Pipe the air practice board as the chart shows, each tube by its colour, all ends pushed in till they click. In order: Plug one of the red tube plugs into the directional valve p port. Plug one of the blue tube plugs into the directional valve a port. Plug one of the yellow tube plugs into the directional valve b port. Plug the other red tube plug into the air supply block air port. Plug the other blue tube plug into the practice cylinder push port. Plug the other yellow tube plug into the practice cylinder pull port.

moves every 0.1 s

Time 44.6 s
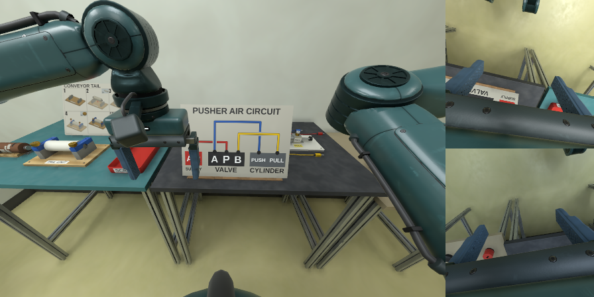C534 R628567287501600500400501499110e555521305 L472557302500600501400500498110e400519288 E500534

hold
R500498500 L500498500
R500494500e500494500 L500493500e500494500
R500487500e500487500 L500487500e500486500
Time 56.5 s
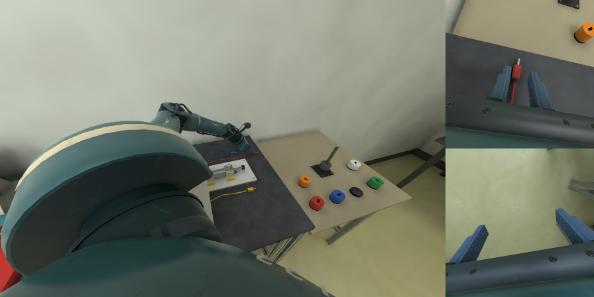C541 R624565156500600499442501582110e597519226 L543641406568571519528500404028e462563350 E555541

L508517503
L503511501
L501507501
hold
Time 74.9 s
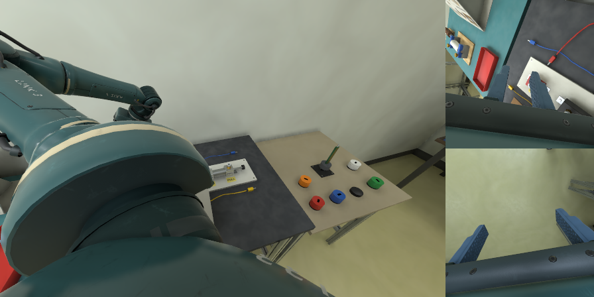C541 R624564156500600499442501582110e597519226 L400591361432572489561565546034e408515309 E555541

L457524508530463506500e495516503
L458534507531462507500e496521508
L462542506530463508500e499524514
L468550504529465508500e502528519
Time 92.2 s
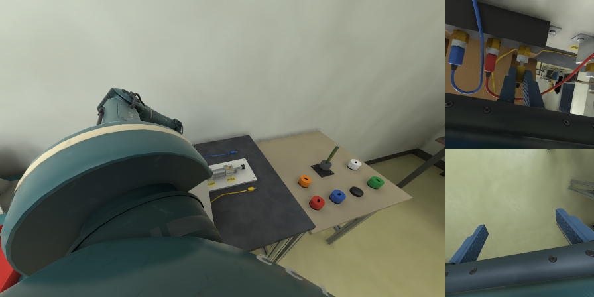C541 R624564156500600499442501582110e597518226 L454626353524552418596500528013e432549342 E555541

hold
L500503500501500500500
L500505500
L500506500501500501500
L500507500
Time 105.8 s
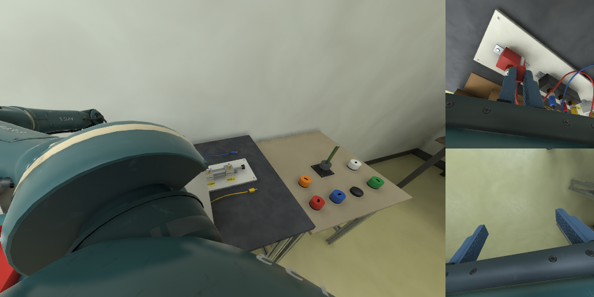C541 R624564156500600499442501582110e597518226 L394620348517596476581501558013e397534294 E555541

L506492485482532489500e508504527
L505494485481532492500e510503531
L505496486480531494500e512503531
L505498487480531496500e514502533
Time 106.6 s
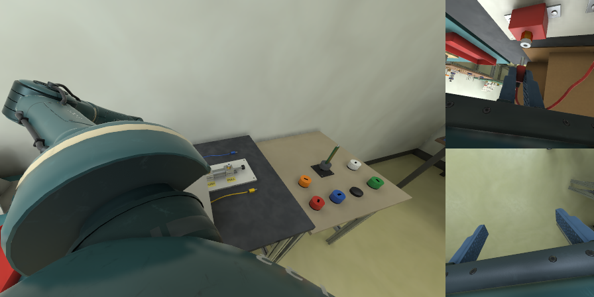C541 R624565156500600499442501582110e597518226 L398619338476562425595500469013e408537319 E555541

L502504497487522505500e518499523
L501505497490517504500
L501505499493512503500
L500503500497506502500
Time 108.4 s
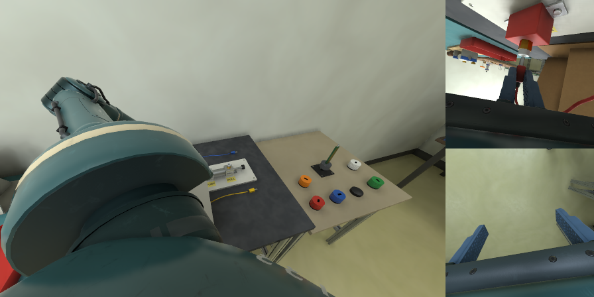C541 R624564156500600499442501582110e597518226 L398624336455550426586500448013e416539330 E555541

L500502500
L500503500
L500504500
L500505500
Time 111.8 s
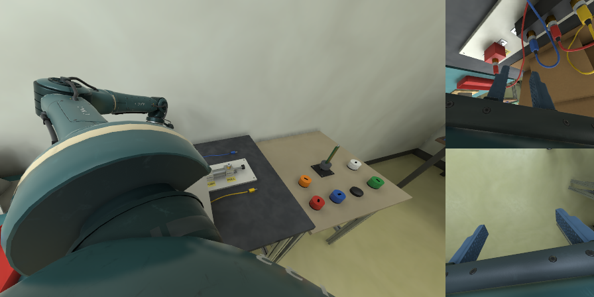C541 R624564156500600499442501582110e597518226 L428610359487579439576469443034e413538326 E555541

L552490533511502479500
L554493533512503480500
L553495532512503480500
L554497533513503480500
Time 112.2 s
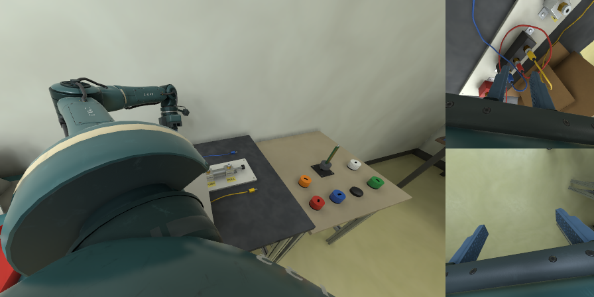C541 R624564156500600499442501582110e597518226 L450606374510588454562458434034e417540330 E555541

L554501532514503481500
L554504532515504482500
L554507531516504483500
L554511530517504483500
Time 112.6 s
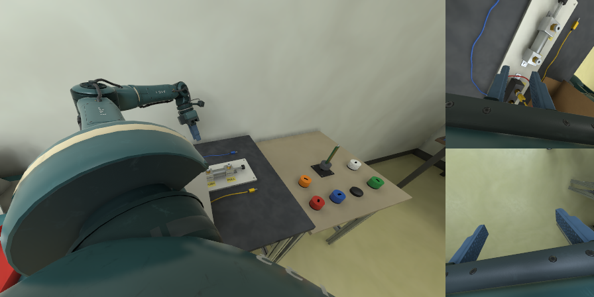C541 R624564156500600499442501582110e597518226 L474608388532591474547461421034e423543336 E555541

L553516529518504482500
L551520528520504482500
L548527527523503482500
L545533523524503483500
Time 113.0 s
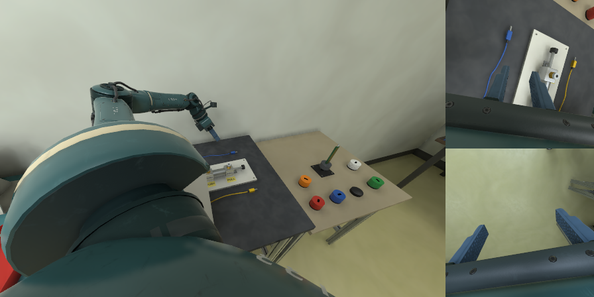C541 R624564156500600499442501582110e597518226 L495617400554584498533477409034e429545340 E555541

L537537518524503484500
L526538513522502486500
L513534507516501491500
L505527503510500496500
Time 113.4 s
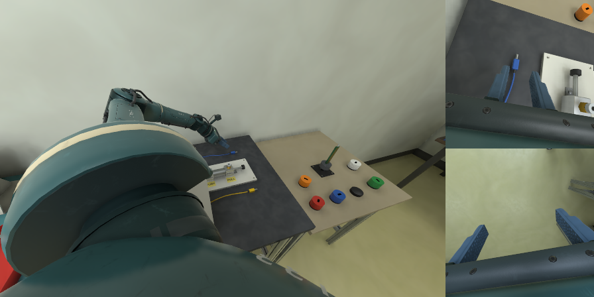C541 R624564156500600499442501582110e597518226 L506631405568572518528498404034e434549343 E555541

L501516501
L500506500
hold
hold
hold
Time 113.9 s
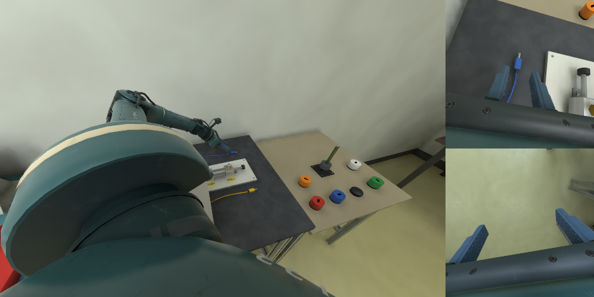C541 R624564156500600499442501582110e597518226 L506634405568571520528500404034e436550344 E555541

L508506502500500500494
L515512505
L519519505
L518523505
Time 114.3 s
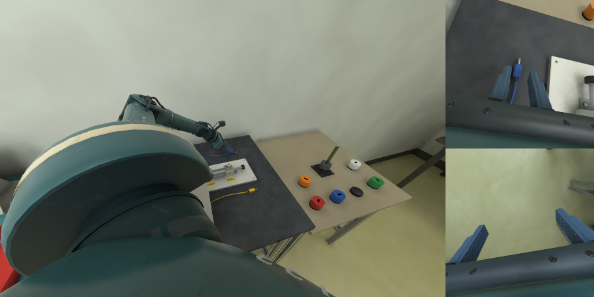C541 R624564156500600499442501582110e597518226 L511639407568571519528500404028e441554346 E555541

L513522503
L507517502501499500500
L503512501
L501507501
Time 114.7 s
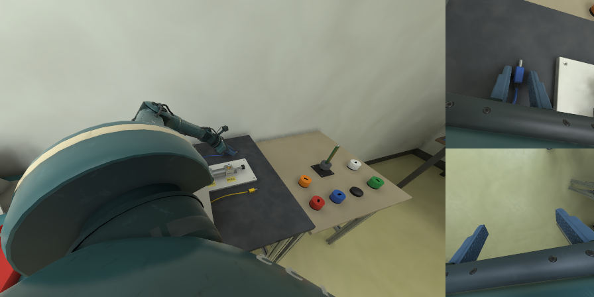C541 R624564156500600499442501582110e597518226 L515647408568571520529500404028e447560348 E555541

hold
hold
L500501500500500500472
hold
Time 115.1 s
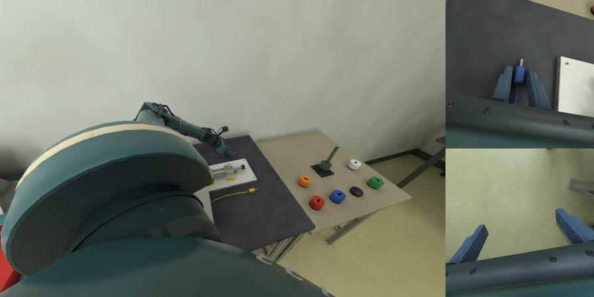C541 R624564156500600499442501582110e597518226 L515647408568571521529500404020e448561348 E555541

hold
hold
hold
hold
L500499499
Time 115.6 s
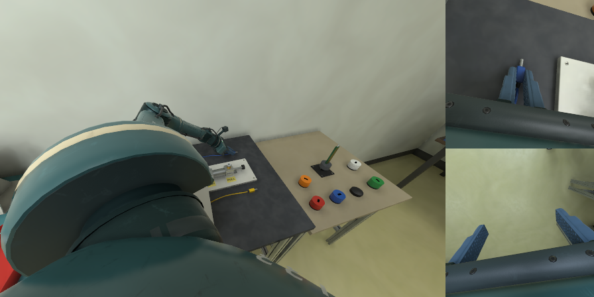C541 R624564156500600499442501582110e597518226 L515647408568570521529500404013e448561348 E555541

L499489498499500502500
L498477497498500505500
L496473493497501510500
L494475489496501514500
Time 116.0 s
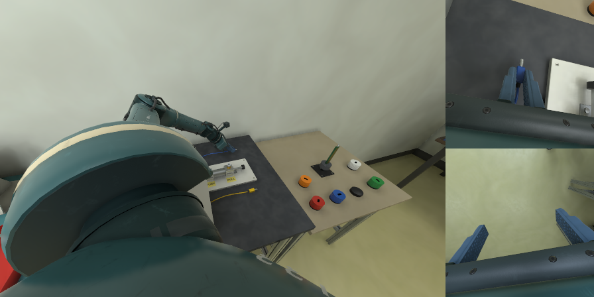C541 R624564156500600499442501582110e597518226 L514640406562576518528500404013e444553348 E555541

L492477489495500516500
L489477486495500518500
L483476478493500523500
L477473469492500528500
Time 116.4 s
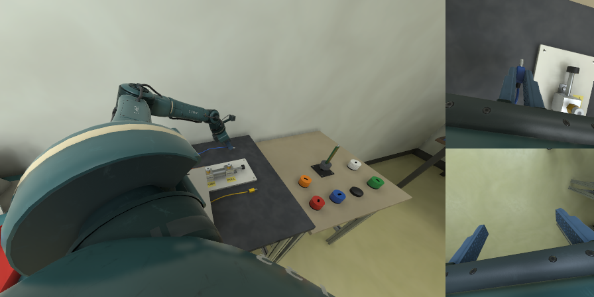C541 R624564156500600499442501582110e597518226 L511631400544589512528500404013e439546346 E555541

L472474463492500531500
L468478458491500532500
L468483456491500533500
L468487455490500534500
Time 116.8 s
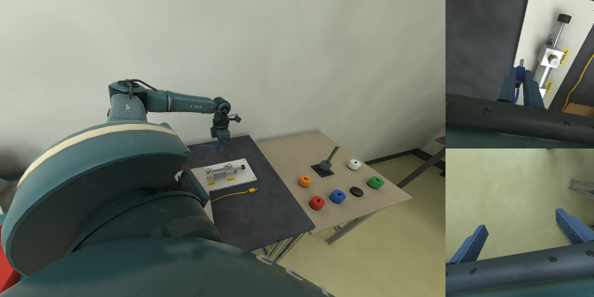C541 R624564156500600499442501582110e597518226 L497620381495600499529501404013e438544345 E555541

Re500500500 L470492458490500534500e522493510
L473497463490500533500
L480500471490500530500
L485504478491500526500
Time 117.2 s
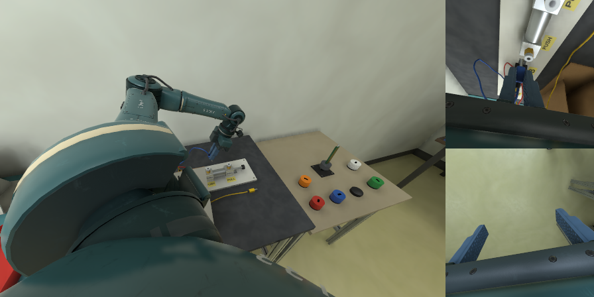C541 R624564156500600499442501582110e597518226 L487618367455588488529501404013e448542350 E555541

L492506487493500520500
L496507493495500515500
L498504497497500508500
hold
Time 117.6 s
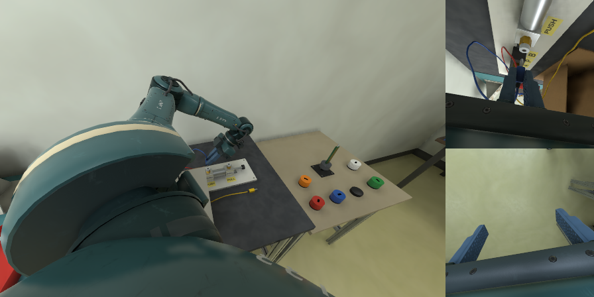C541 R624564156500600499442501582110e597518226 L484621362432571480529500404013e459544352 E555541

hold
hold
L501506500
L501512500
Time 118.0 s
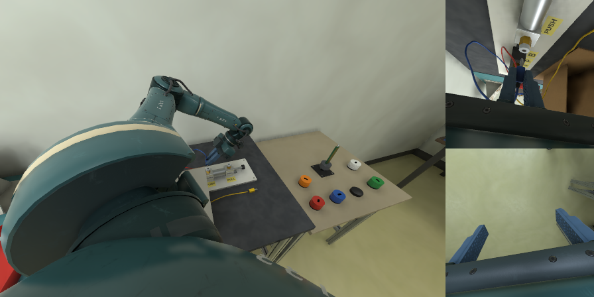C541 R624564156500600499442501582110e597518226 L484621362433571480529500404013e460544353 E555541

L500511499
L500507500
L500504500
L500504500
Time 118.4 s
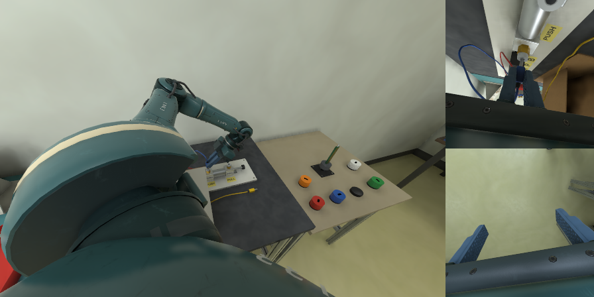C541 R624564156500600499442501582110e597518226 L484625362432571480529500404013e461545353 E555541

L500505500
L499506500
hold
hold
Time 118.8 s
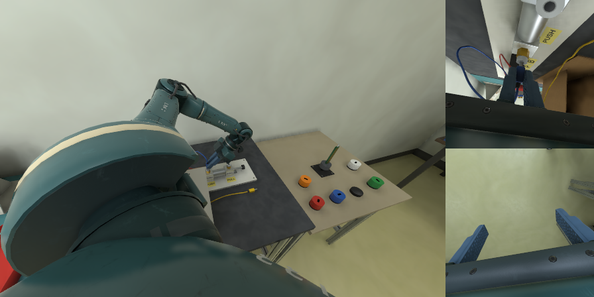C541 R624564156500600499442501582110e597518226 L484626362432571480529500404013e462546353 E555541

hold
L499503500
L499505500
L499506500
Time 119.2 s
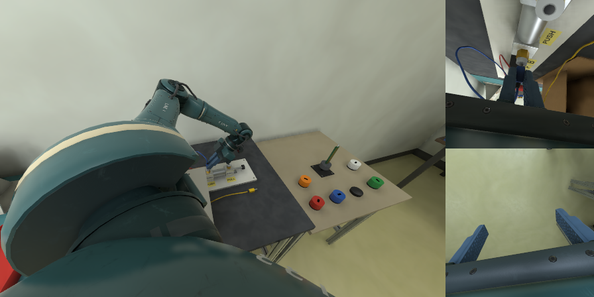C540 R624564156500600499442501582110e597518226 L484627362432571480529500404013e462546353 E555541

L499507500501500499500
L499508500
L499509500500500498500
L499509500
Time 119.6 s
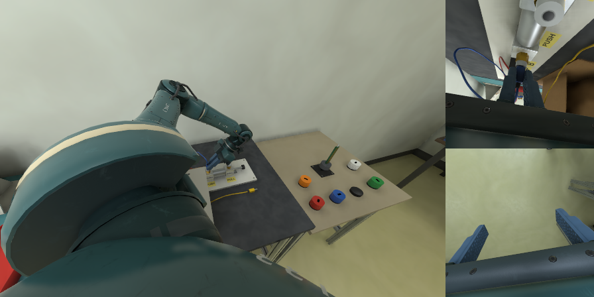C540 R624565156500600499442501582110e597518226 L484628362432571480529500404013e463547353 E555541

L499508500
hold
hold
hold
L499504500500500499500
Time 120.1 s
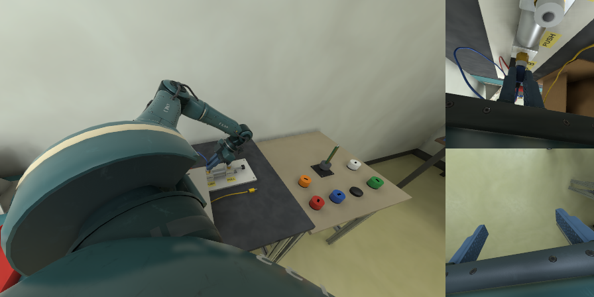C540 R624565156500600499442501582110e597519227 L484628362432571480529500404013e463547354 E555541

L499502500500500500521
L499501500
hold
hold
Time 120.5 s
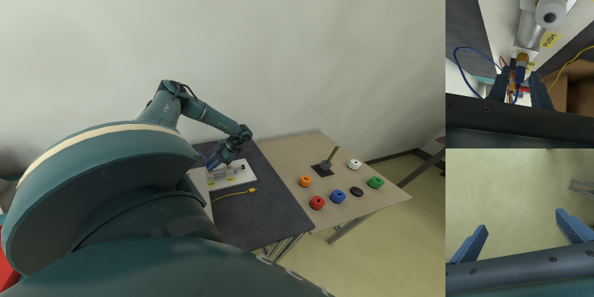C541 R624564156500600499442501582110e597518226 L484629362432570480529500404034e463547353 E555541

hold
L500500500
L502499500500500499500
L510492500500500495500
L521485500501500489500
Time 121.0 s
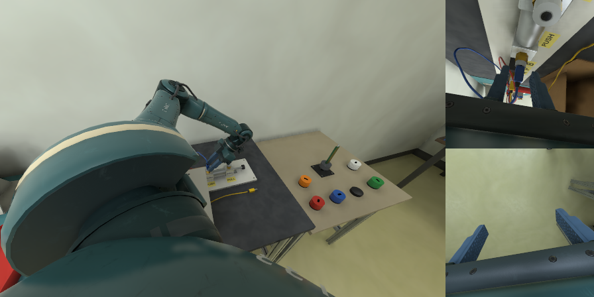C541 R624564156500600499442501582110e597518226 L485627362434573480528500404034e462546353 E555541

L529484496502500479500
L533488491503500470500
L535494486504501465500
L536500482504501465500
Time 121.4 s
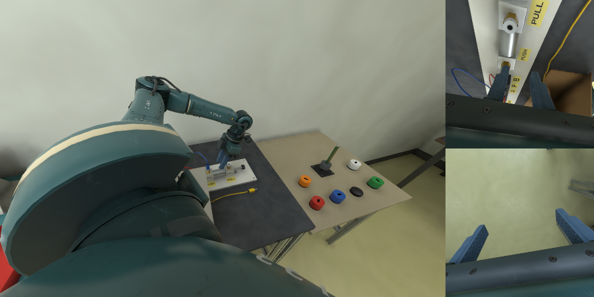C541 R624564156500600499442501582110e597518226 L499622358468594485526493404034e449543350 E555541

L536506479505501465500
L535510478506501465500
L532514479506501464500
L529517481506501465500
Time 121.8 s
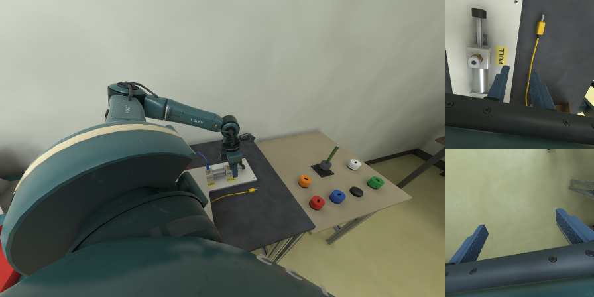C541 R624564156500600499442501582110e597518226 L514626350519598494519490402034e434546344 E555541

L523518485506500468500
L518517489506500472500
L512515493505500478500
L508513496503501485500
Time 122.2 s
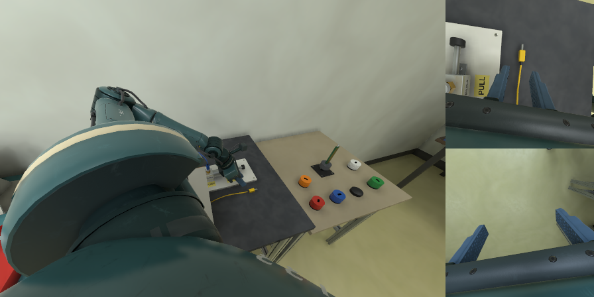C541 R624564156500600499442501582110e597518226 L523632345556583503515493401034e429547340 E555541

L504508498502501492500
L501504499
hold
hold
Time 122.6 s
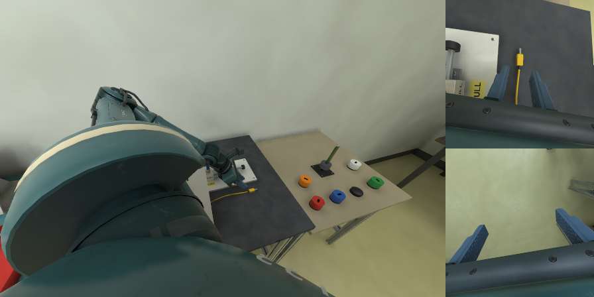C541 R624564156500600499442501582110e597518226 L524634345562579503514494401034e429547340 E555541

hold
hold
L508506500499500503490
L516513500499500507500
L520520500499500509500
